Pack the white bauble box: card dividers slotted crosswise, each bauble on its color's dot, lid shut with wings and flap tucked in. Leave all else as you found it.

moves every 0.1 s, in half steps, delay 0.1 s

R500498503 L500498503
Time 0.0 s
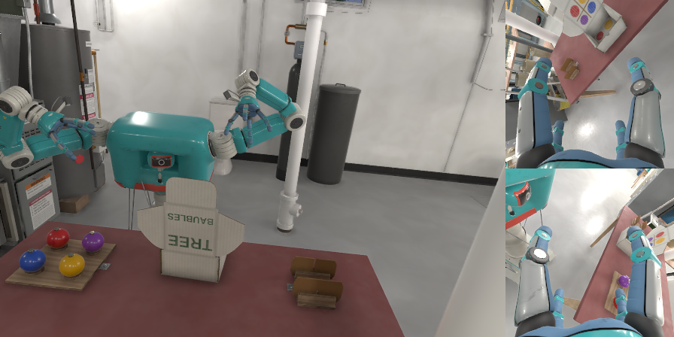C522 R374583489583555508497518402126t500427623i572500623m500572623r428500623e296609519 L504566505508567426402518506126t500573623i573500623m500427623r427500623e551567582

R500494503 L500494503
R500486503e500488503 L500486503e500490500
R500474503e500476506 L500476503e501478501
R500466503e501466507 L500466503e501468501
R500458503e501460507 L500458503e503464497
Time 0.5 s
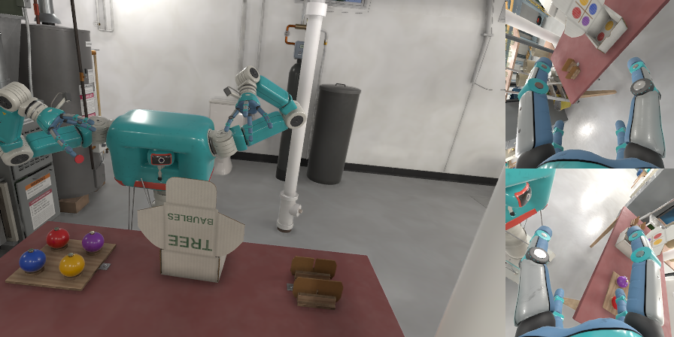C522 R374579490583555508497518402126t500427623i572500623m500572623r428500623e296606519 L504562506507567426402518506126t500573623i573500623m500427623r427500623e551564582

R500450500e503454506 L499450501e504462487
R501448501e504452504 L499448501e504462484
R500456503497500500500e503458506 L499454501e504464490
R499460501e501460507 L500458503499500499500e503464494
R499458501500500500500e503460506 L499458501e503462497
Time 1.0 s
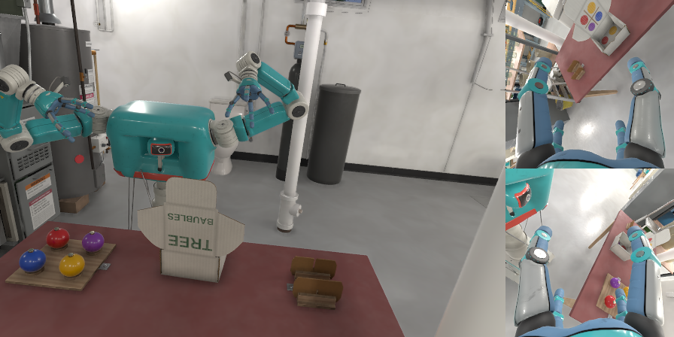C522 R374567490583555507497517402126t500427623i572500623m500572623r428500623e297594520 L504550506507567426402518507126t500573623i573500623m500427623r427500623e552554579

R501456501e504458504 L500456500e501460499
R501460501e503460506 L500458500e501460501
R500458500e500458506 L499458501e500458506
R499458501e501460504 L499458501e498456510
R500460503e501462504 L501460501e498456510
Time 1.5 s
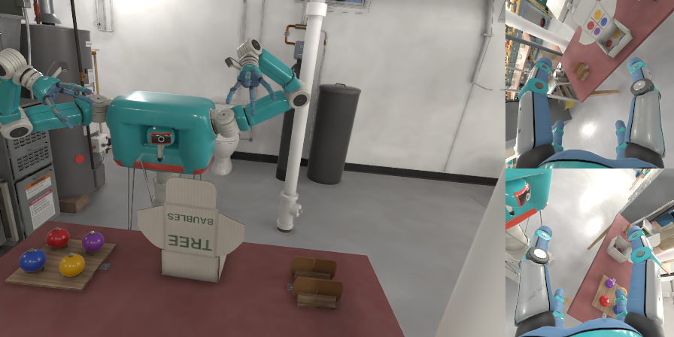C522 R374556490583555508497518402126t500427623i572500623m500572623r428500623e298582522 L504539506508566425402519506126t500573623i573500623m500427623r427500623e552542579

R501460501e501460504 L501458501e497454511
R500460500e501460504 L499460501e497454511
R499458501e501460504 L499460501e498454510
R499454501e503458503 L500454500e496452510
R501458501e503460503 L500458500e497454508
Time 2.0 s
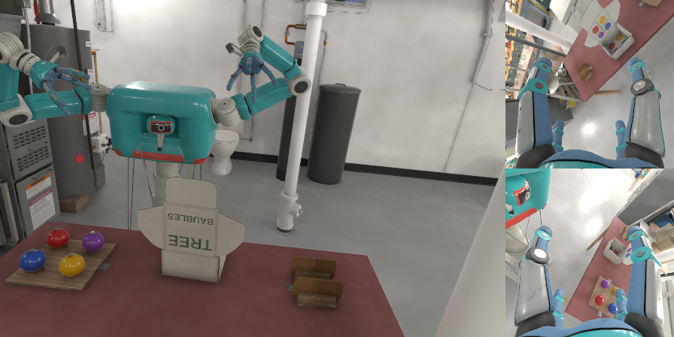C522 R374545490583555508497518402126t500427623i572500623m500572623r428500623e298571523 L504528506508566425402519506126t500573623i573500623m500427623r427500623e551529583

R501458501e503460503 L499458501e499456507
R500460500e501460504 L499458501e499458504
R500460500e500462503 L500460500e499458504
R499460501e501462501 L500460500e499458504
R499460501e501462501 L501460501e500458503
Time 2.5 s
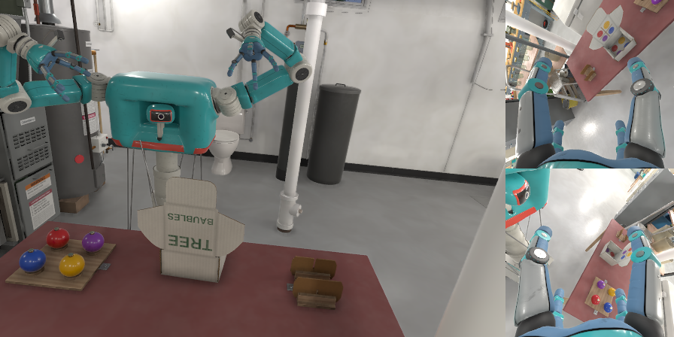C522 R374534490583555508497518402126t500427623i572500623m500572623r428500623e299559524 L504517506508566425402519507126t500573623i573500623m500427623r427500623e550517585

R500462500e500464503 L501460501e503460500
R501468501e499468504 L499468501e507468490
R501478501e500478503 L500478500501500501500e506478492
R500488500 L500488500e501490496
hold
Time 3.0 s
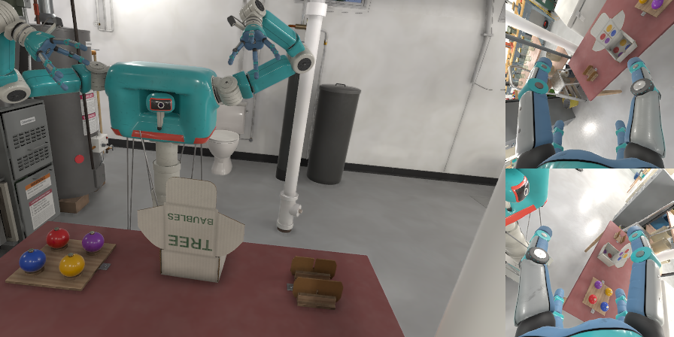C522 R374526489583555508497518402126t500427623i572500623m500572623r428500623e299550525 L504509505507567426402518507126t500573623i573500623m500427623r427500623e551507584

hold
hold
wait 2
B500500502
B500500509
B500500519
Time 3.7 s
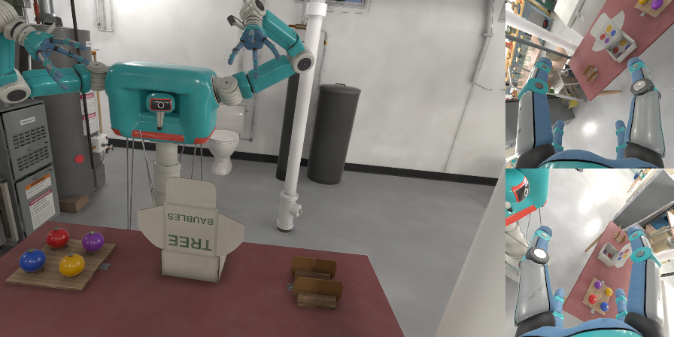C522 R374526489583555508497518402126t500427623i572500623m500572623r428500623e299550524 L504509505507567426402518507126t500573623i573500623m500427623r427500623e551507584

B500500530
L503496506 B500501538
R501498501 B500502545
B500503552
R503498500 B500505559
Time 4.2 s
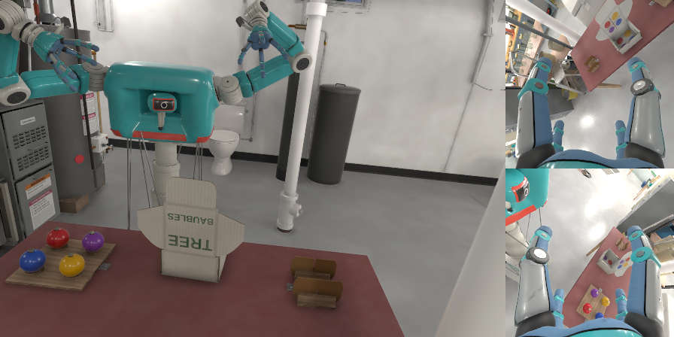C522 R385526486582555517508518402126t500427623i572500623m500572623r428500623e307550512 L512509516515567427402518496126t500573623i573500623m500427623r427500623e551508599

B500506564
L501498501 B500508570
R501498499 L501498501 B500510574
B501512577
B501514579
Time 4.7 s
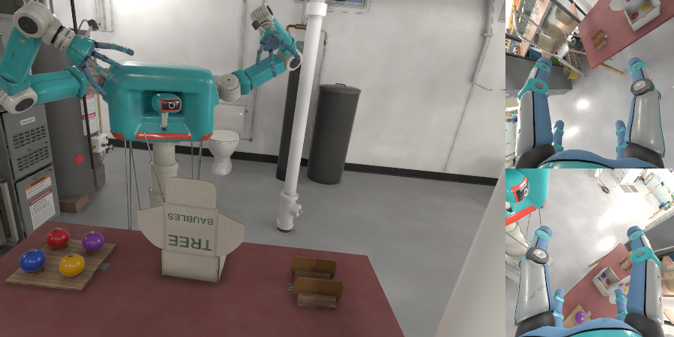C522 R411526482575555536532518407126t500427623i572500623m500572623r428500623e328550488 L527509543533567433406518472126t500573623i573500623m500427623r427500623e544508632

B502516578
B503519579
R501498501 B504521578
R503498500501500501500 B504523571
R500498500 B503525565
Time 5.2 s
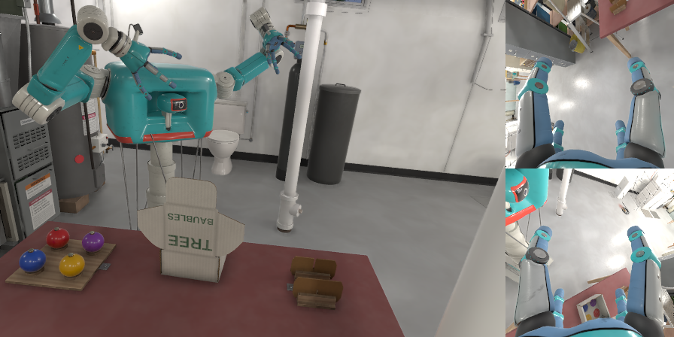C522 R443526485560555558559518421126t500427623i572500623m500572623r428500623e363550466 L535509579552567446419518444126t500573623i573500623m500427623r427500623e524508669

B503527559
L500498500 B502529557
B502530552
B502532546
B502533539
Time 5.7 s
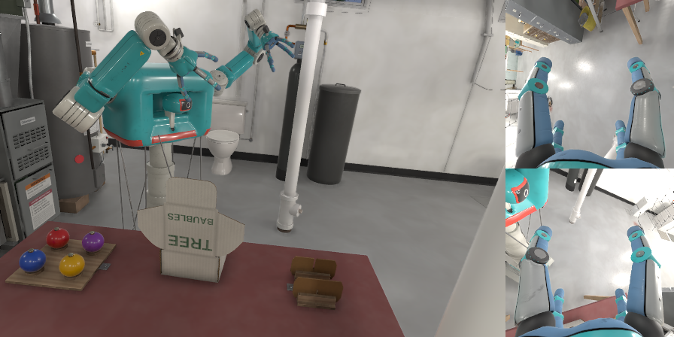C522 R468526494544555571576518438126t500427623i572500623m500572623r428500623e395550456 L534509607563567461435518426126t500573623i573500623m500427623r427500623e502508692

L501498499 B501535526
R499498499 B500536517
B499537514
B499538509
B503538506
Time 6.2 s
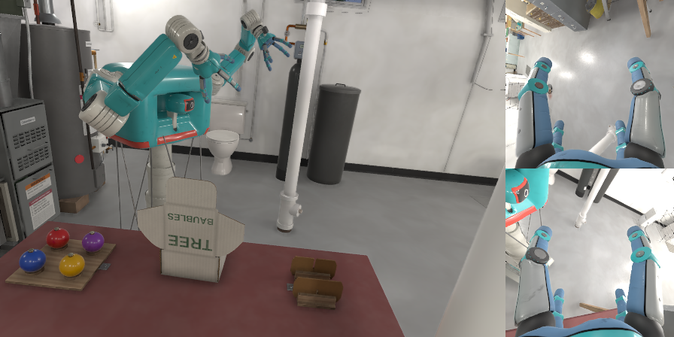C522 R479526499536555575583519447126t500427623i572500623m500572623r428500623e410550453 L532509618567567468444518419126t500573623i573500623m500427623r427500623e490508699

B511538503
L506500497 B522538487
B532537481
R503500492 B542536479
B550535479
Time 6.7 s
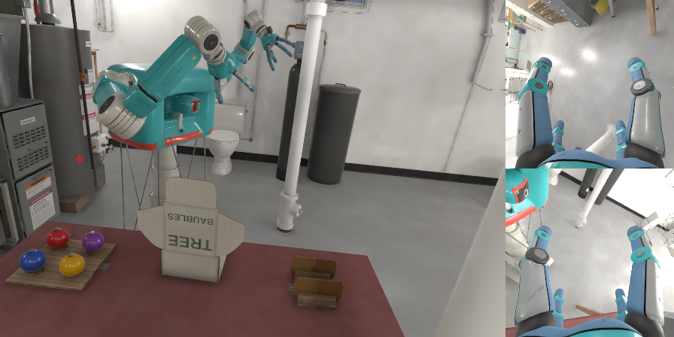C522 R491526497533555577585518451126t500427623i572500623m500572623r428500623e425550448 L539509619569567471447518417126t500573623i573500623m500427623r427500623e493508697

B556534479
B560533479
B563532478
B564531478
B563530478
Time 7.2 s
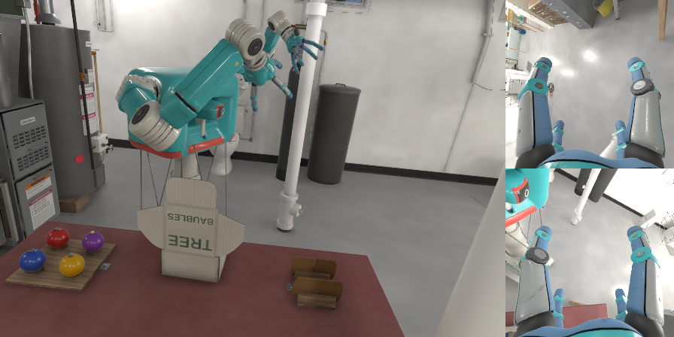C522 R518526480532555577585518451126t500427623i572500623m500572623r428500623e452550431 L566509602569567471448518417126t500573623i573500623m500427623r427500623e520507680

B560529478
B553528478
B546527478
B538527477
L494496503 B527526477
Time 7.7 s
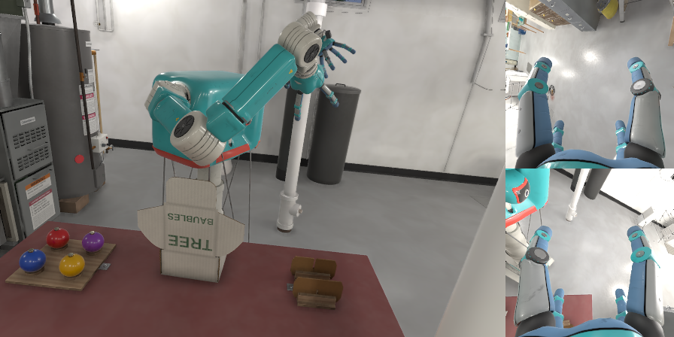C522 R545526463532555577585519451126t500427623i572500623m500572623r428500623e479550414 L593509585569567471448518417126t500573623i573500623m500427623r427500623e546507664

B516526477
B506526476
B500526471
B498525476
B498524478
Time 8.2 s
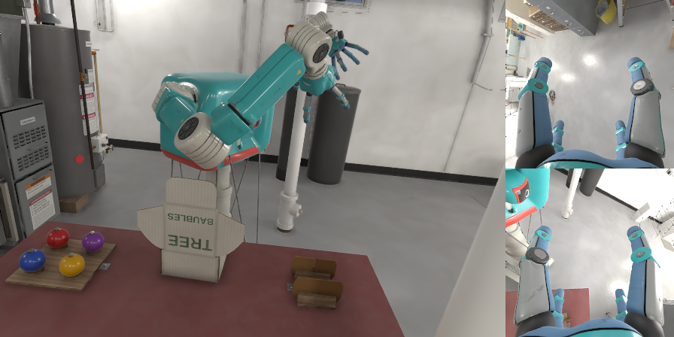C522 R548526456536555575583518447126t500427623i572500623m500572623r428500623e479550410 L601509576567567468444518419126t500573623i573500623m500427623r427500623e559507657

B498523468
L499498499 B498522461
R499498499 B498521455
B497520446
R499498499 L499498499 B498518439
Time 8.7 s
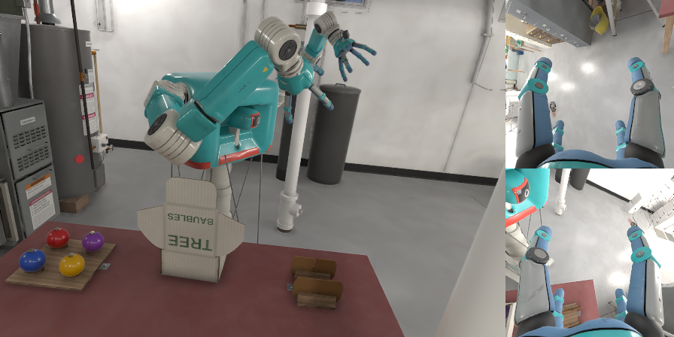C522 R536526449546555570575518436126t500427623i572500623m500572623r428500623e462550412 L605509560563567459434518427126t500573623i573500623m500427623r427500623e573507646

B498516438
B498514430
B499512426
R499498501 B500510425
R500498500500502500500 B500508421
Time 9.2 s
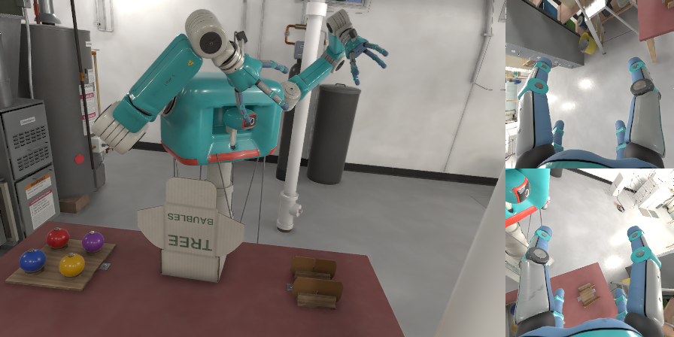C522 R510526440562555556557518420126t500427623i572500623m500572623r428500623e429550423 L605509531550567445417518447126t500573623i573500623m500427623r427500623e595507622

B501506418
L499496499 B501504421
B502502423
B502500425
B503498428
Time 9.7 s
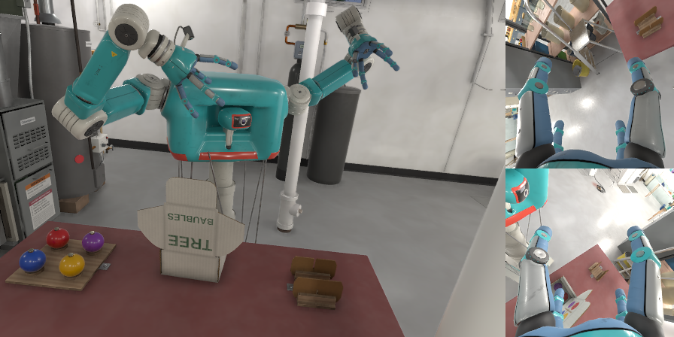C522 R479526438576555535530518406126t500427623i572500623m500572623r428500623e397550445 L596509497532567433406518473126t500573623i573500623m500427623r427500623e613506587

B503496433
B502494439
B501493446
L500498503 B501491455
B501489463
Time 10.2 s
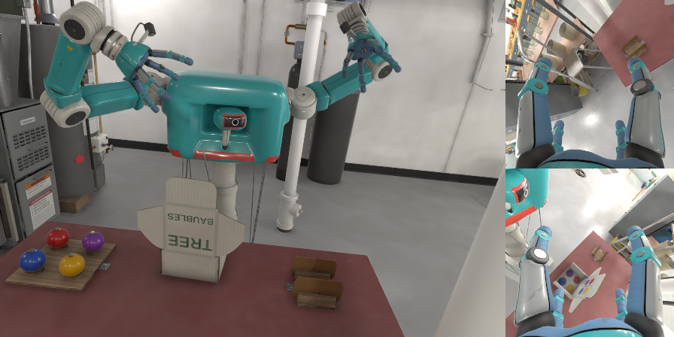C522 R455526441582555516507518402126t500427623i572500623m500572623r428500623e377550468 L583509470515567427402518496126t500573623i573500623m500427623r427500623e620506555

R501500499500498500500 B501488472
L501498501 B500487482
R503498500 L503498503 B499486493
hold
hold
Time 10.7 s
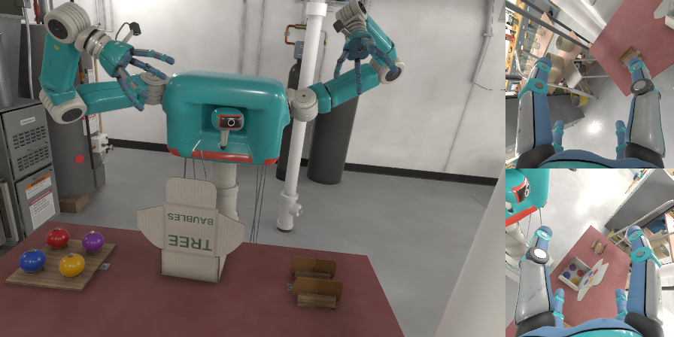C522 R447526443583555510499518402126t500427623i572500623m500572623r428500623e371550477 L576509461509567426402518505126t500573623i573500623m500427623r427500623e622507541

hold
hold
hold
hold
hold
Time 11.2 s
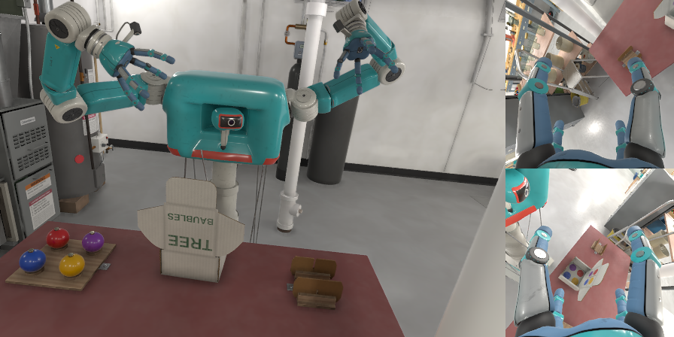C522 R446526443583555509499518402126t500427623i572500623m500572623r428500623e371550477 L576509461509567426402518505126t500573623i573500623m500427623r427500623e622507541

hold
B500500500
hold
R501500499497500500500
R504502493493502501500
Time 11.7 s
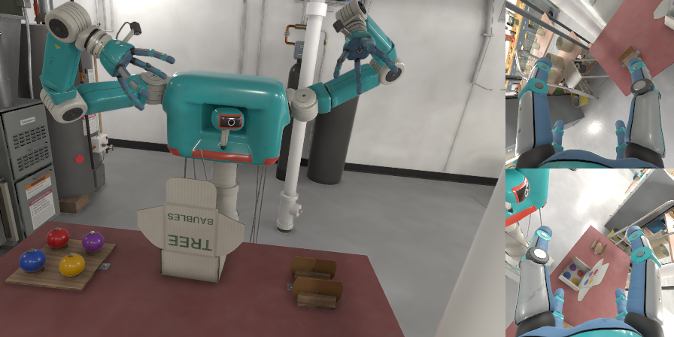C522 R446526443583555509499518402126t500427623i572500623m500572623r428500623e371550477 L576509461508567426402518505126t500573623i573500623m500427623r427500623e622507541

R507506485489504503500
R510510479484506504500
R513512473480506505500e501496499
R513514465474506508500e501492499
R513516459469508511500e501492499
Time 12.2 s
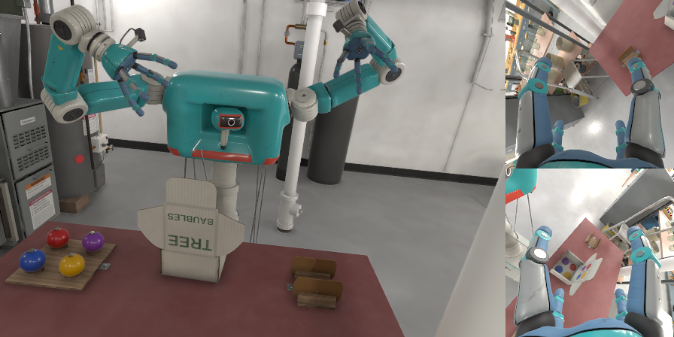C522 R449529438581558499495506400126t500427623i572500623m500572623r428500623e372550477 L576509461508567426402518505126t500573623i573500623m500427623r427500623e622507541

R512518455465508512500e501494499
R510520451460506514500e501494499
R510520445456504518500e501492499
R509518441449504522500e503492497
R506514441443502525500e497490500
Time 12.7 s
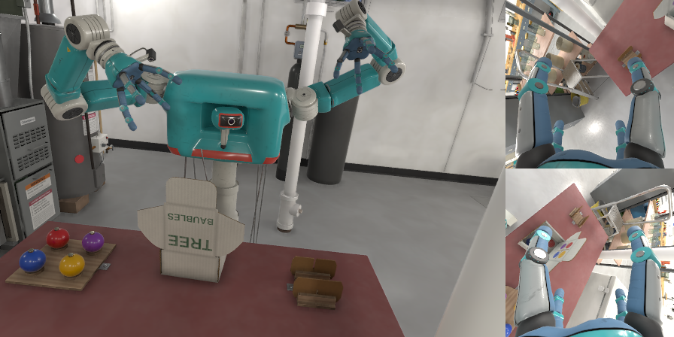C522 R452535423573563473491470405126t500427623i572500623m500572623r428500623e372548476 L576509461509567426402518505126t500573623i573500623m500427623r427500623e622507540

R506510441439500529500e501492499
R503504441436496535500e501488499
R506498443430492540500e500490500
R506494446427490546500e500494500
R512488455425486549500e501490499
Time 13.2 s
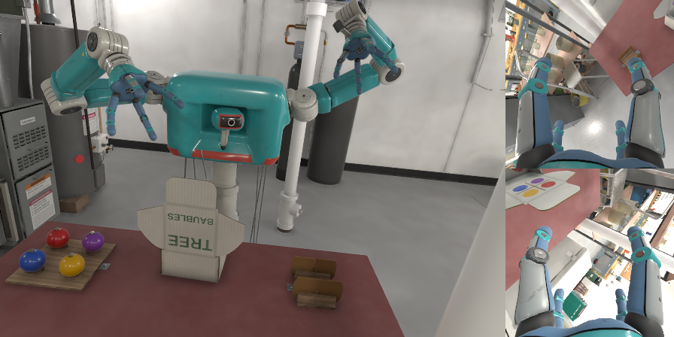C522 R453537406556555438509422439126t500427623i572500623m500572623r428500623e373545476 L576509461508567426402518505126t500573623i573500623m500427623r427500623e622507541

R516484462424482554500e500490500
R521478473422480560500e500490500
R530476485417476564500e500492500
R537478498417474567500e499492501
R542482509417472573500e499492501
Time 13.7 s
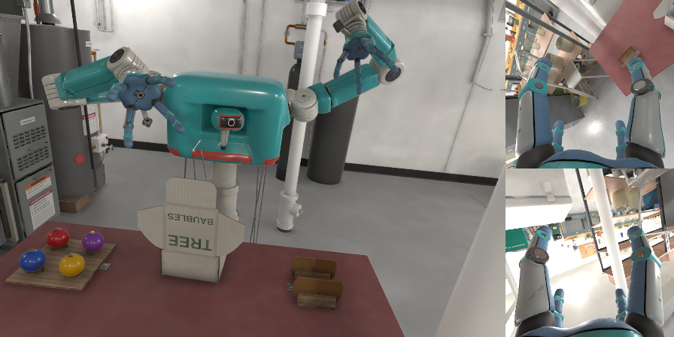C522 R459533396548525416560420510126t500427623i572500623m500572623r428500623e373542475 L576509461508567426402518505126t500573623i573500623m500427623r427500623e622507541

R546486519413468577500e500488503
R544492527407466583500e490496507
R532500533403466587500e487500510
R521514536402466588500e484502513
R511524537403468587500e477504517
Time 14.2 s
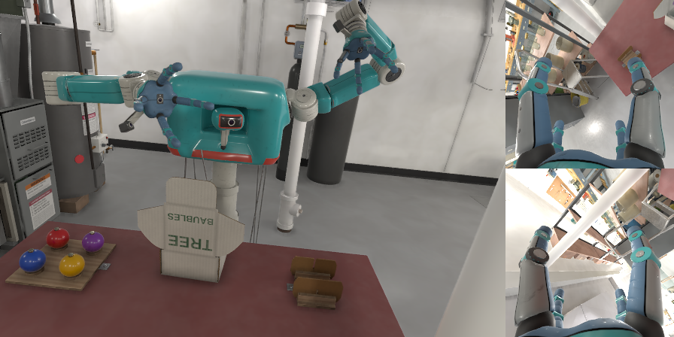C522 R471530401566496425575514565126t500427623i572500623m500572623r428500623e372540476 L576509461508567426402518505126t500573623i573500623m500427623r427500623e622507541

R500540537407468585500e479502518
R493556538410468583500
R484570538413466583500
R476586538416462583500
R466596536420458581500e480504517
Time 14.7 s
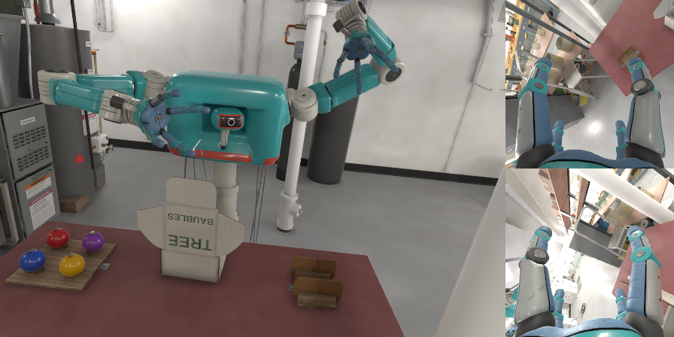C522 R471543412588503452509597522126t500427623i572500623m500572623r428500623e365541481 L576509461508567426402518505126t500573623i573500623m500427623r427500623e622507541

R453604535426456578500
R442606535431454579500
R430610532438452577500
R420604530446448573500
R409600527455446569500
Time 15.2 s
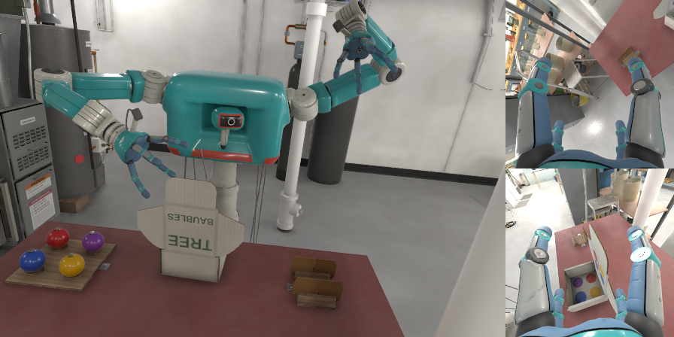C522 R457574421585545473448567447126t500427623i572500623m500572623r428500623e359541486 L576509461508567426402518505126t500573623i573500623m500427623r427500623e622507540

R402592526464446566500
R398584524471448562500
R397572523477450559500
R397562523482452554500e489500514
R399550523490454549500e489504514
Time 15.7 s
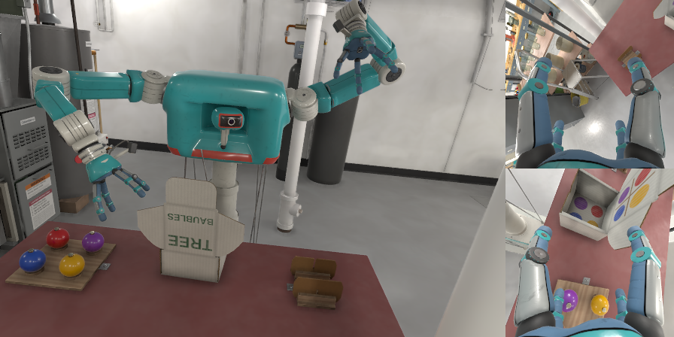C522 R429600428554583487462511408126t500427623i572500623m500572623r428500623e355541490 L576509461508567426402518505126t500573623i573500623m500427623r427500623e622507540

R404542522494458545500e490502513
R411532520498464541500e494500511
R418524519500468537500e491498508
R428518518503472531500e493498507
R439514515504476527500e494498506
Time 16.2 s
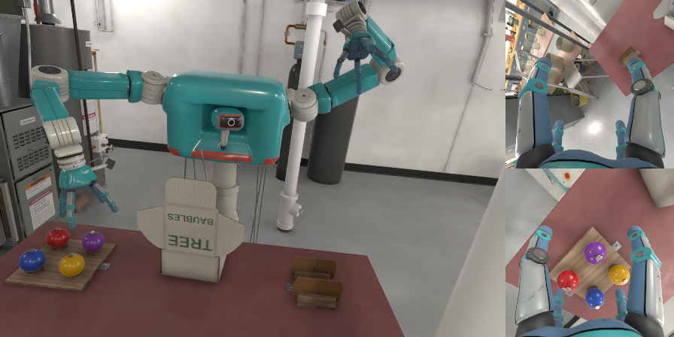C522 R402612433520598495498495400126t500427623i572500623m500572623r428500623e352541494 L576509461508567426402518505126t500573623i573500623m500427623r427500623e622507541

R450508512504480521500e496502504
R462504510504486516500
R472502508503490511500
R484500504501494507500
R494498503
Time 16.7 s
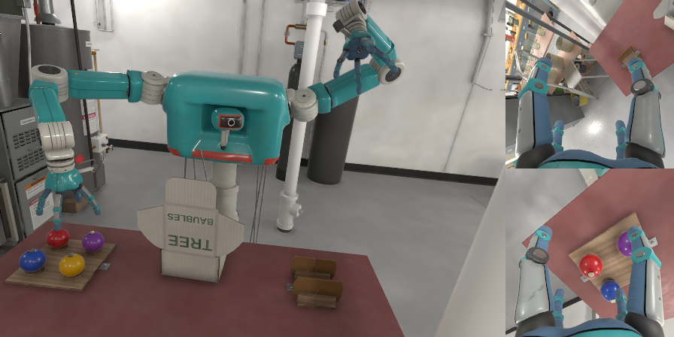C522 R389615436501600500515500401126t500427623i572500623m500572623r428500623e351541495 L576509461508567426402518505126t500573623i573500623m500427623r427500623e622507541

hold
hold
hold
hold
R501496501
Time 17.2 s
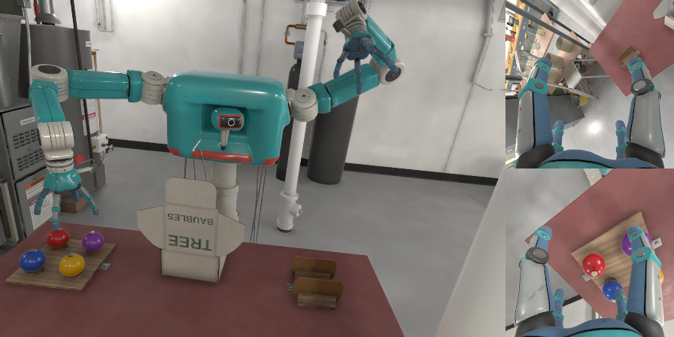C522 R388615436500600500516500401126t500427623i572500623m500572623r428500623e351541495 L576509461508567426402518505126t500573623i573500623m500427623r427500623e622507541

hold
R501496501
hold
hold
Rt500502500i498500500m500498500r502500500 L503500494t500497500i497500500m500503500r503500500
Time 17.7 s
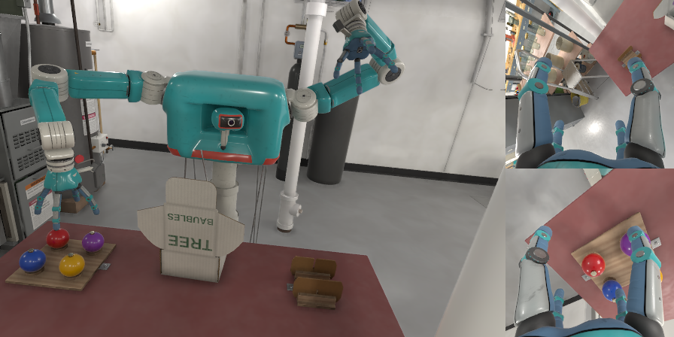C522 R388615436500600500516500401126t500427623i572500623m500572623r428500623e351541495 L576509461508567426402518505126t500573623i573500623m500427623r427500623e622507541

Rt500511500i489500500m500489500r511500500 L504504490t500489500i489500500m500511500r511500500
Rt500512500i488500500m500488500r512500500 L504504493t500488500i488500500m500512500r512500500
Rt500510499i489500499m500489499r511500499 Lt500490500i489500500m500511500r511500500
Rt500507499i490500499m500490499r510500499 Lt500493500i489500500m500511500r511500500
Rt500506500i491500500m500491500r509500500 Lt500494500i489500500m500511500r511500500
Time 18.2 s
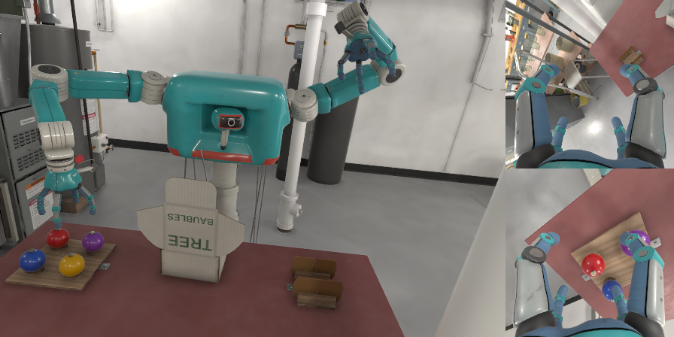C522 R388615436500600500516500401107t500439623i560500623m500560623r440500623e351541495 L577510460508567426402518505108t500561623i561500623m500440623r440500623e622508540

Rt500505500i495500500m500495500r505500500 Lt500495500i489500500m500511500r511500500
Rt500506500i496500500m500496500r504500500 Lt500495500i489500500m500511500r511500500
Rt500502501i488500500m500488500r512500500 L500496503t500493500i489500500m500511500r511500500
Rt500498500i499500500m500499500r501500500 L500494503t500492500i488500500m500512500r512500500
Rt500502500i495500500m500495500r505500500 Lt500491500i488500500m500512500r512500500
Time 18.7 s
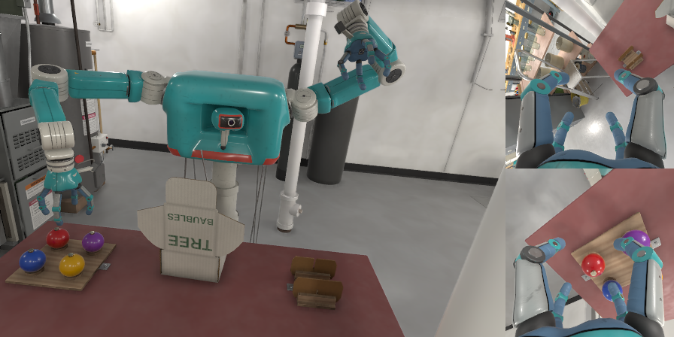C522 R388615436500600500516500401089t500448623i550500623m500550623r450500623e351541495 L577510460508567426402518505083t500552624i545500624m500455624r455500624e622508540

Rt500502500i504500500m500504500r496500500 Lt500491500i488500500m500512500r512500500
Lt500491500i487500500m500513500r513500500
Rt500501500i504500500 Lt500488500i487500500m500513500r513500500
Rm500502500r498500500 Lt500487500i494500500m500506500r506500500
Lt500487499i494500499m500506499r506500499
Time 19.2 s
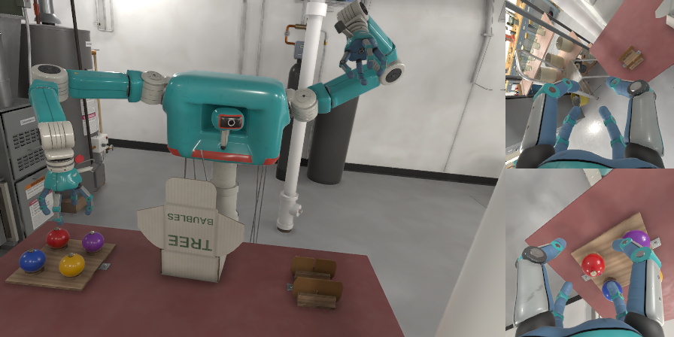C522 R388615436500600500516500401088t500448623i550500623m500550623r450500623e351541495 L577510460509567426402518505051t500537624i527500624m500473624r473500624e622507540

Lt500496499i495500498m500505498r505500498
L501498499t500491496i483500493m500517493r517500493
L504500493503502503500t500495500i499500500m500501500r501500500
L509504486504502507500t500497501
L514510475506504511500t500499502
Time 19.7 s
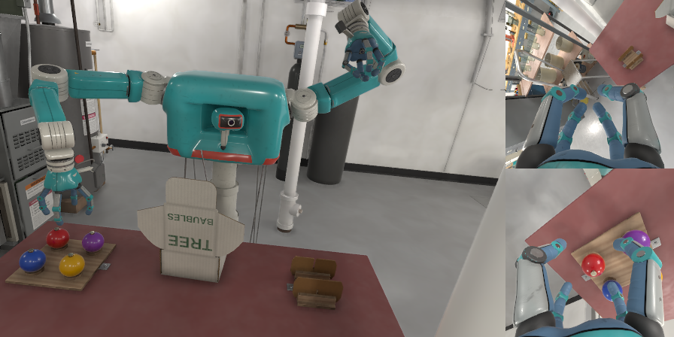C522 R388615436500600500516500401088t500449623i551500623m500551623r449500623e351541495 L577510459508567426402517506024t500523621i515500620m500485620r485500620e622508540

L519516465507506513500e516528468
L520526455511508514500e513528465
L520534446513510516500e512534455
L520546435515510519500e512542444
L516558425518512519500e509546438
